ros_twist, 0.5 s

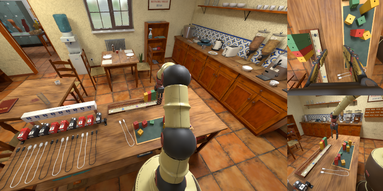R 514 -406 229, 1 0 -100, -90 44 -1, 58. Base. Camera 43 136 947, 58 -45 -69, -61 -79 0

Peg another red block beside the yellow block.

twist: {linear: {x: -0.233, y: 0.016, z: -0.104}, angular: {x: 0.00, y: 0.00, z: -0.05}}
gripper: {position: 0.058}
cmd_vel: {linear: {x: 0.000, y: 0.000}, angular: {z: 0.000}}
